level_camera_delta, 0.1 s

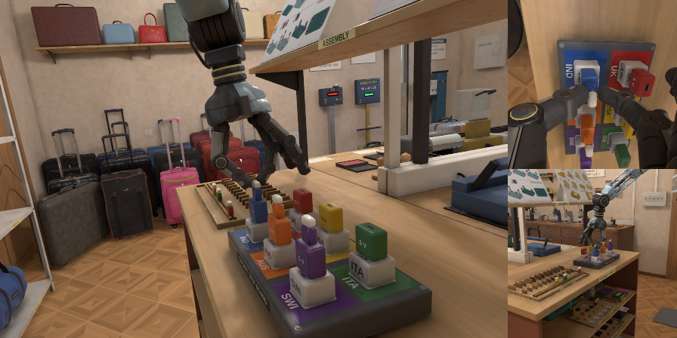R -16 143 590, 13 99 4, 94 -13 31, 10, tips 0 -17 175, 30 95 176, 0 17 178, -30 94 176. Camera 304, -2 21 98, 100 9 0

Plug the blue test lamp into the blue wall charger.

R484497542500500500509t500493500i500508496m500506499r500508496
